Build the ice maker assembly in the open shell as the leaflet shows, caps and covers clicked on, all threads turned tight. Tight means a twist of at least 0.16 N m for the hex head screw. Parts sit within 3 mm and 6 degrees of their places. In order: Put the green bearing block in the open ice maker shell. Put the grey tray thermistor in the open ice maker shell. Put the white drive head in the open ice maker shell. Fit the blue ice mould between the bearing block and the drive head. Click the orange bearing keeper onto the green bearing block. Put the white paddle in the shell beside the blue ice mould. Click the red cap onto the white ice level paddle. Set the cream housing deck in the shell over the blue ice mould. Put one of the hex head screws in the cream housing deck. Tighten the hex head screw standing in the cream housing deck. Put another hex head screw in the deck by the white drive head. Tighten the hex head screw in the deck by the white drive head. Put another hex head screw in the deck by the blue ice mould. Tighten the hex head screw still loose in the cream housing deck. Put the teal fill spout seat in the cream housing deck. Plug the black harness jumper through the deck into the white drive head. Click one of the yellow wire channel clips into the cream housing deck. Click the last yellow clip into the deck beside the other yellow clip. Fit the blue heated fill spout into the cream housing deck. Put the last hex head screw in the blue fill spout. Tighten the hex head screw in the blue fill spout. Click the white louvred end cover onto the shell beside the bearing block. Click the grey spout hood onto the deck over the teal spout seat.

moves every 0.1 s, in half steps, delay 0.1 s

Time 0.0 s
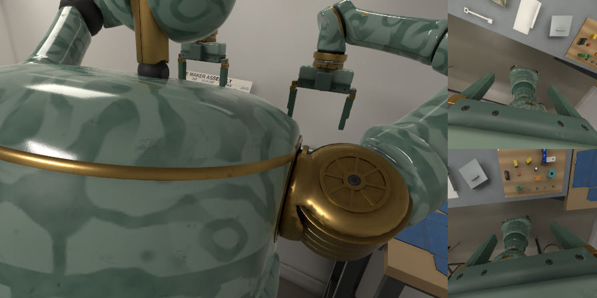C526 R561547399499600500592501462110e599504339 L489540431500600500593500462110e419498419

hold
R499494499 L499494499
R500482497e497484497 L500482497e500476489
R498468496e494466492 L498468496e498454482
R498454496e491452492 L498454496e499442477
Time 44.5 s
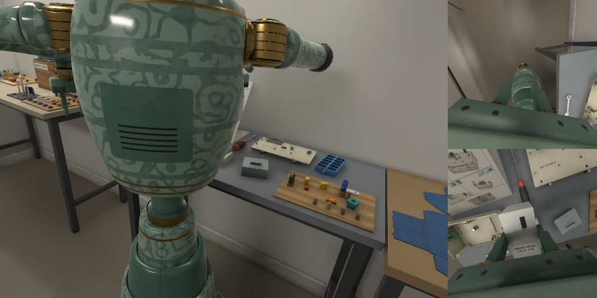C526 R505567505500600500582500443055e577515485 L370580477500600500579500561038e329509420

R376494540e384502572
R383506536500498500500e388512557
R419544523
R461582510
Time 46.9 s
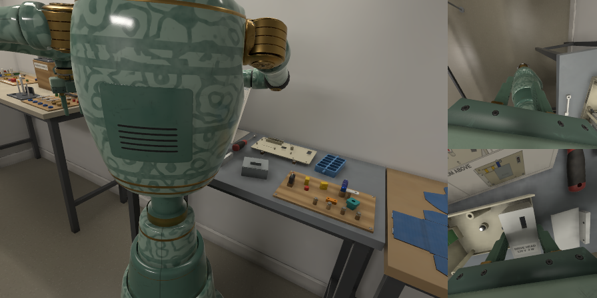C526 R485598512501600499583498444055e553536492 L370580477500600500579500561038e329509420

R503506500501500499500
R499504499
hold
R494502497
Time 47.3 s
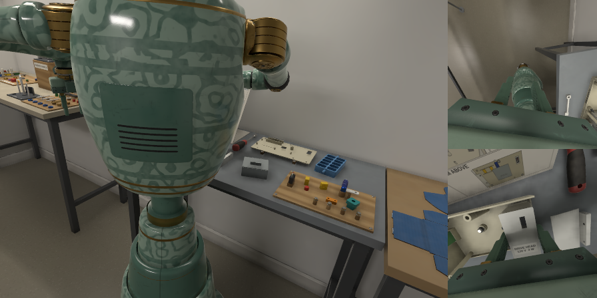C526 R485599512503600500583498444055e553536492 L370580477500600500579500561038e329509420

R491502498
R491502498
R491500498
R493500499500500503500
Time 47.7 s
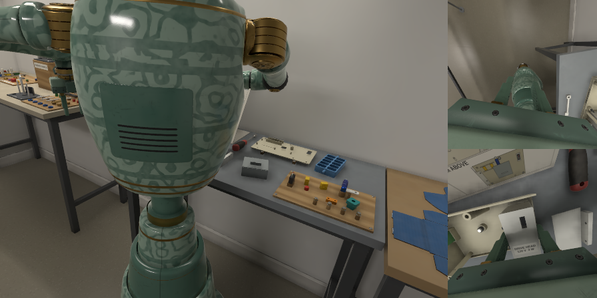C526 R484600512503600500582498443055e551537492 L370580477500600500579500561038e329509420

hold
R503500500500500503500
R506502500500498506500
R508504500
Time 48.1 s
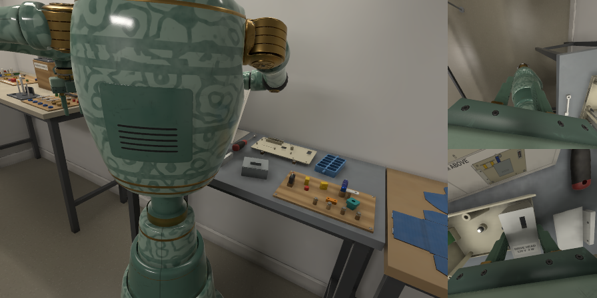C526 R484601512500600500583500444055e553538491 L370580477500600500579500561038e329509420

R511502500500500503500
R508500500
hold
hold
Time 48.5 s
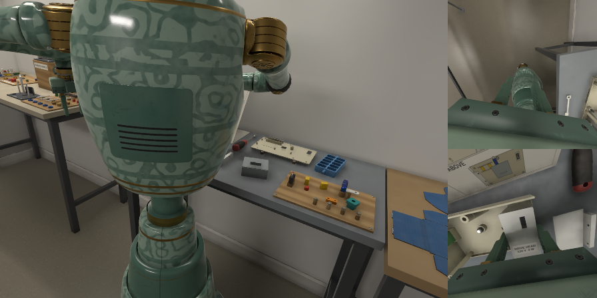C526 R485601512499600500583501444055e554538490 L370580477500600500579500561038e329509420

R501502499
R501508499500500500510
hold
hold
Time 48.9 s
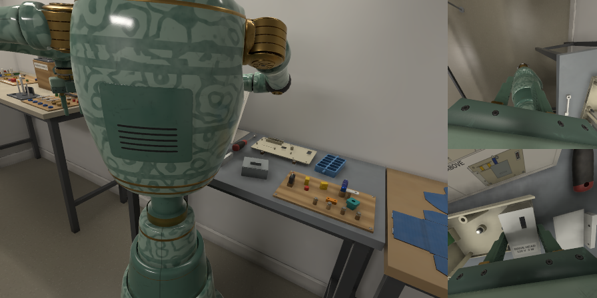C526 R485602512499600500583501444065e554539490 L370580477500600500579500561038e329509420

hold
R500498500
R500486500
R503472500500498500500
R518458495500488500500
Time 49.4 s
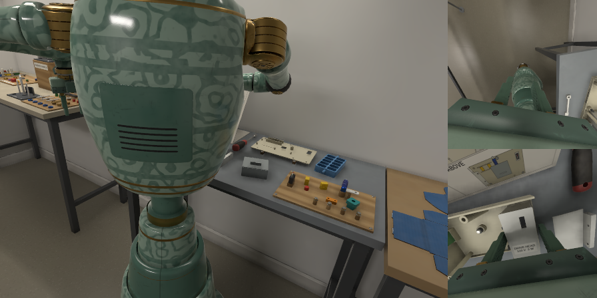C526 R486600512499600500583501444065e555537491 L370580477500600500579500561038e329509420

R539450490500474500500
R574460482500454500500
R602476475500434500500
R622488468500420500500
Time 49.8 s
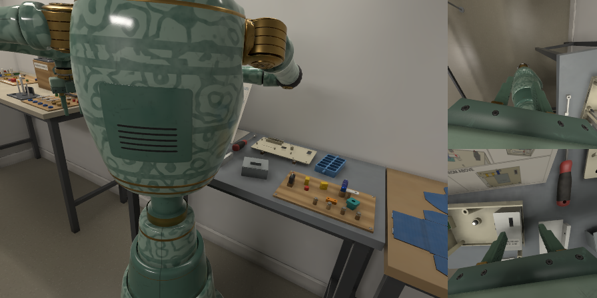C526 R499592509498600501596502472065e569532486 L370580477500600500579500561038e329509420

R627494465499416499460e604492417
R629498467500414497460
R630500468500414497464
R630502468499414499500
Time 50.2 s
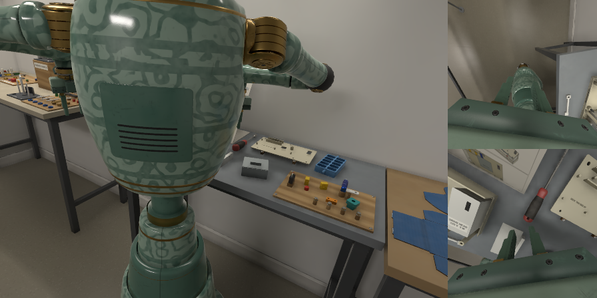C526 R526591502499600501595501533021e589529467 L370580477500600500579500561038e329509420

R629504467500414500500
R628508468500414500500
R628508468501414499500
R628510468501414499500
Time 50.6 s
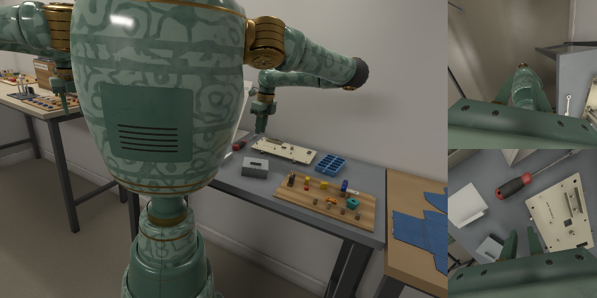C526 R552592495498600500558501581022e602520445 L370580477500600500579500561038e329509420

R628510468501414499500
R629514467499414499500
R626516467499414499500
R625518468500416500500
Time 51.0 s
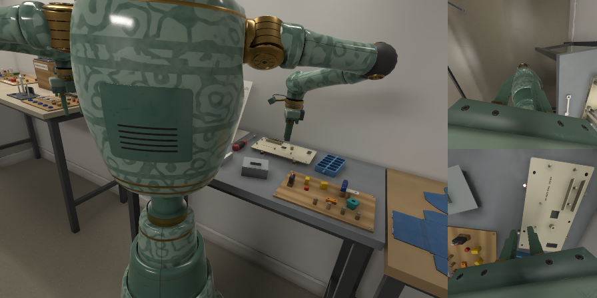C526 R579595488499600500502500600022e606509430 L370580477500600500579500561038e329509420

R622520468501418499500
R614522472501424499500
R601524473500430500500
R588526478500438500500
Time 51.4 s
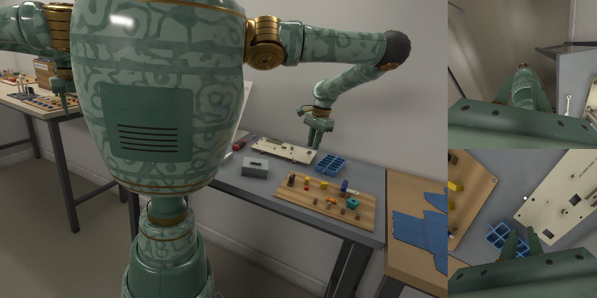C526 R602600483499600500450500586022e606503424 L370580477500600500579500561038e329509420

R576526480500446500500
R560528485501458499500
R545532487501468499500
R529528492500480500500
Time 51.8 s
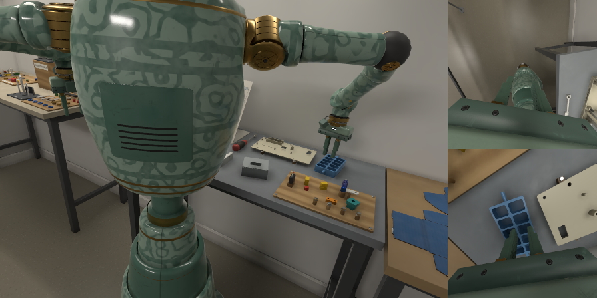C526 R617607479500600500424500565022e606505425 L370580477500600500579500561038e329509420

R514522497500490500500
R504512498
hold
hold
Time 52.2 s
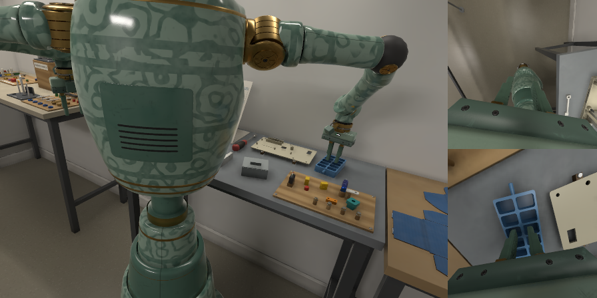C526 R618609479500600500422500563022e606506426 L370580477500600500579500561038e329509420

hold
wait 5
R499512501500498500500
R500524503501498499500
R499528501
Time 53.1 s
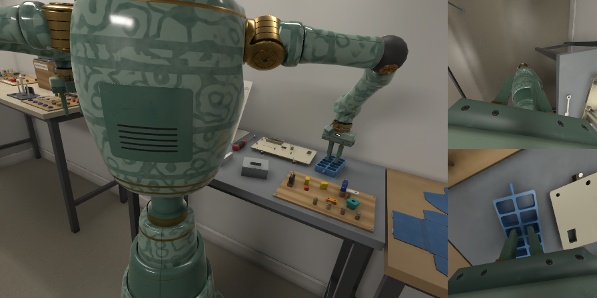C526 R618610479500600500422500563022e606508427 L370580477500600500579500561038e329509420

R500522500
R501512499
hold
R499500499
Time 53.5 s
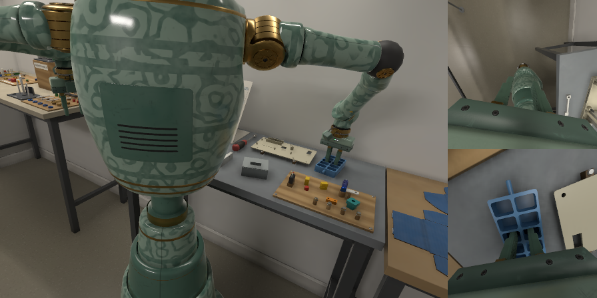C526 R618614479500600501422500563022e606510428 L370580477500600500579500561038e329509420

R499500499500500500478
R500500500
hold
hold
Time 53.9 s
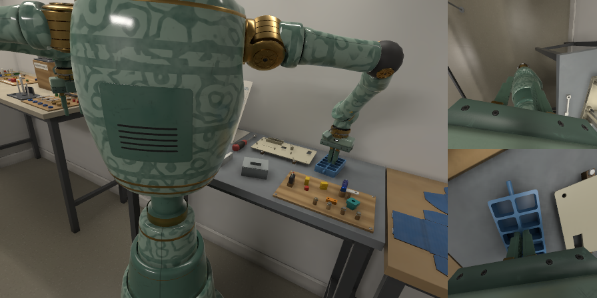C526 R618614479500600501422500563004e606510428 L370580477500600500579500561038e329509420

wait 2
R497486500
R493470499500502500500
R472450498500506500500
R443436497500512500500
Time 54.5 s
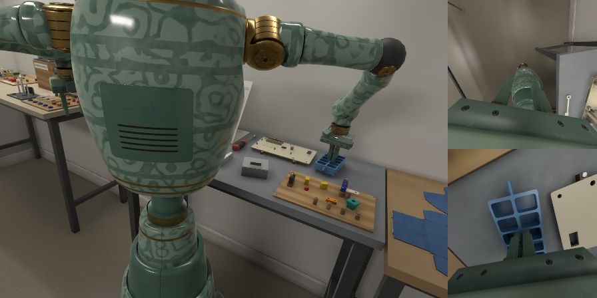C526 R615609479500600501423500564004e606506425 L371580477500600500579500561038e329509420

R414434499500520500500e499468472
R391440503499524501500e499480477
R379448510499528501500e500496492
R373456516499530501500
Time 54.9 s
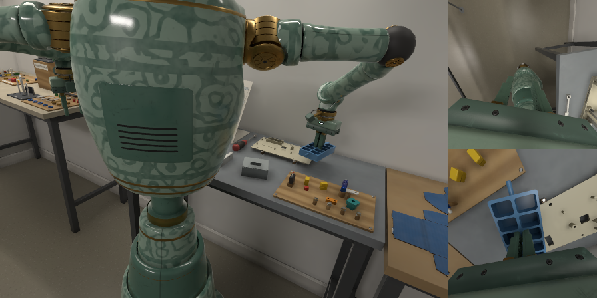C526 R594596480501600501435500576004e606501421 L370580477500600500579500561038e329509420

R372464523500530503500
R372466532501530501500
R373470540500532500500
R374472545500532500500
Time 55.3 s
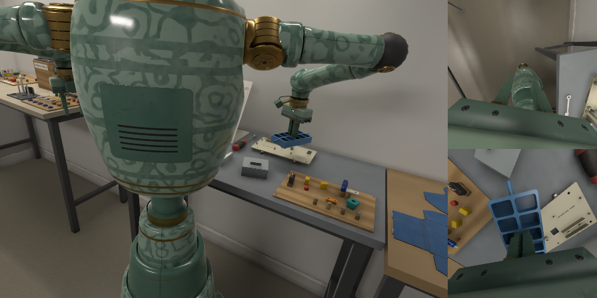C526 R568589486501600501453500588004e606509430 L370580477500600500579500561038e329509420

R376476549499532501500
R378478553500532503500e465566609
R379480557501532501500e451558618
R382482560500532500500e437546621
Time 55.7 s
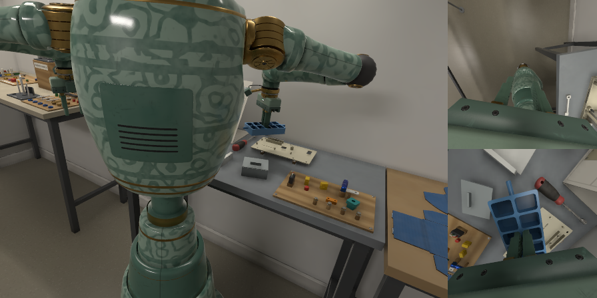C526 R543585496500600500474500596004e599523452 L370580477500600500579500561038e329509420

R381484561500532500500
R382486563500532500500
R381490561501532501500
R381490561501532501500
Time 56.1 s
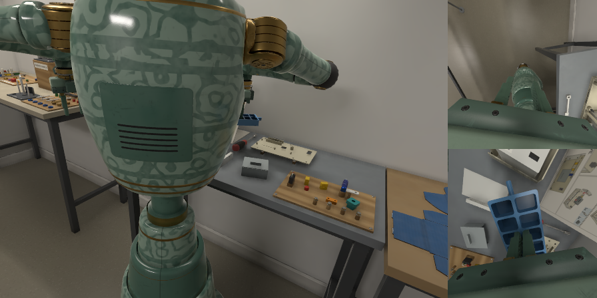C526 R515582511500600500499500600004e582528476 L370580477500600500579500561038e329509420

R382492560501532501500
R381494558501532501500
R386500553501530501500
R396502545501528501500
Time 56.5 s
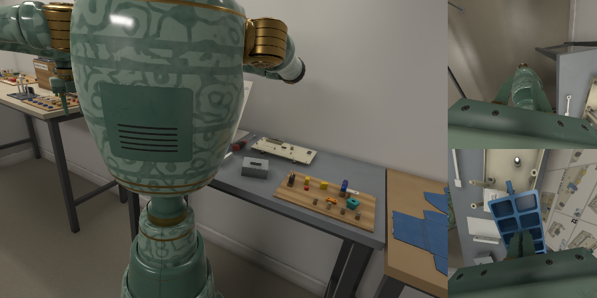C526 R494581522500600499519501598004e559528492 L370580477500600500579500561038e329509420

R415508536501524501500
R435510527501518501500
R458514516501512501500
R479514508
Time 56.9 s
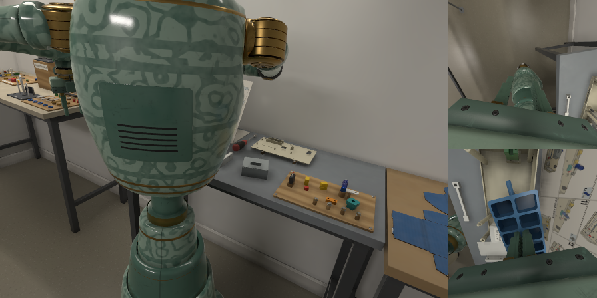C526 R478584528500600500532500595004e544528497 L370580477500600500579500561038e329509420

R493510502
hold
R500500500
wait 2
B500505496
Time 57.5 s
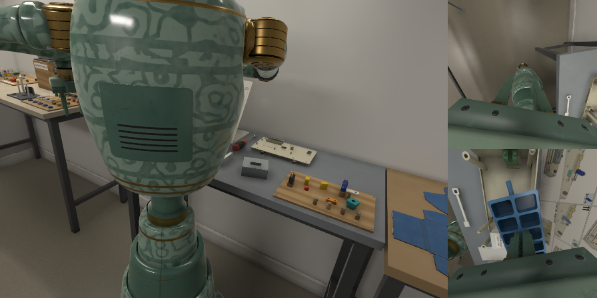C526 R478585528500600500532500595004e543529497 L370580477500600500579500561038e329509420

B500513489
B501523481
B501532475
B502540470
